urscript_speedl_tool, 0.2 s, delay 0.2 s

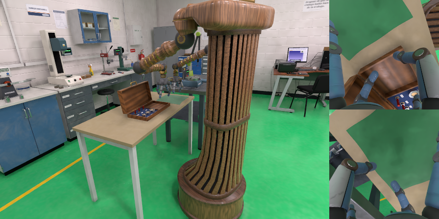R 115 566 2136, 0 100 0, -97 0 24, 60, tips 0 -40 179, 146 0 157, 0 40 179, -146 0 158. L -24 530 1849, 0 100 -1, 96 -1 -27, 62, tips 0 45 178, 142 0 161, 0 -37 178, -145 0 158. Base. Camera 641, -1 35 94, 100 4 0

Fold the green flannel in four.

speedl(in_tool([0.000, 0.000, 0.000, 0.00, 0.00, 0.00]), a=5) # right
rq_move(177) # right
set_thumb([0.000, 0.000, 0.000]) # right
set_index([0.000, 0.000, 0.000]) # right
set_middle([0.000, 0.000, 0.000]) # right
set_ring([0.000, 0.000, 0.000]) # right
speedl(in_tool([0.113, 0.019, 0.053, 0.00, -0.01, -0.02]), a=5) # left
rq_move(206) # left
set_thumb([0.000, -0.031, -0.015]) # left
set_index([-0.045, 0.000, 0.036]) # left
set_middle([0.000, 0.044, -0.019]) # left
set_ring([0.033, 0.001, 0.026]) # left
set_base([0.000, 0.000, 0.00])
